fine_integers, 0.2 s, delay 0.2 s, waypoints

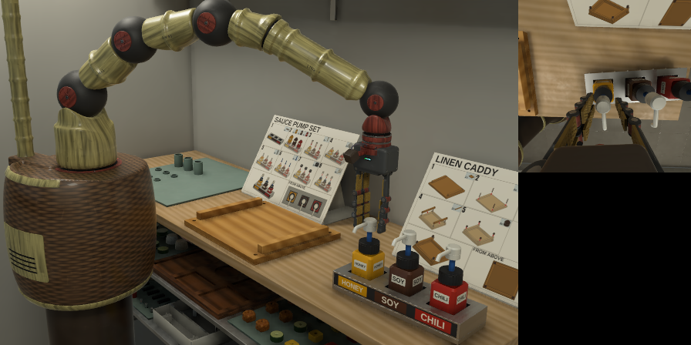R 213 -763 179, 0 1 -100, -23 -97 -1, 44. Base. Camera -984 -1299 664, 78 56 -28, 58 -82 0
21334,-76291,17937,-31140,3661,7,4408,0,0,0

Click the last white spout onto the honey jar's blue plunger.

21384,-76215,19239,-31188,3664,26,4605,29,77,1
